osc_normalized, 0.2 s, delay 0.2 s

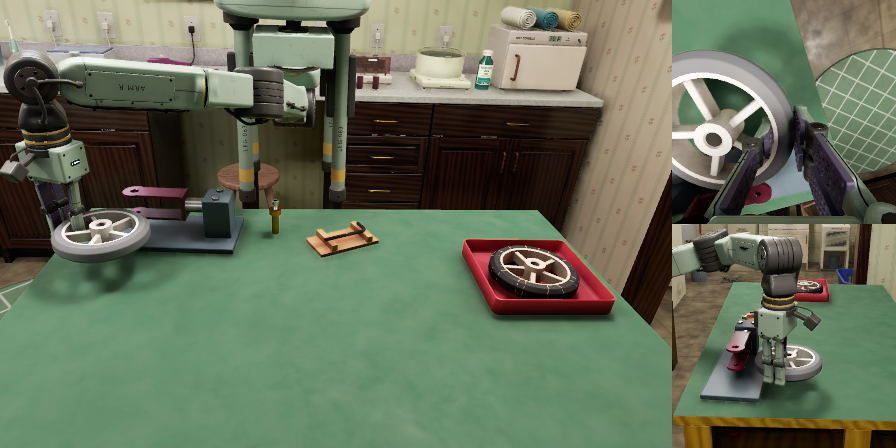R 728 -390 75, 0 0 -100, -39 -92 0, 20. Base. Camera 1481 -32 486, -87 11 -48, 10 99 4

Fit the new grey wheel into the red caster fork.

[-0.007, -0.001, -0.001, 0.000, 0.000, 0.000, 0.99, 0.000, 0.000, 0.000]
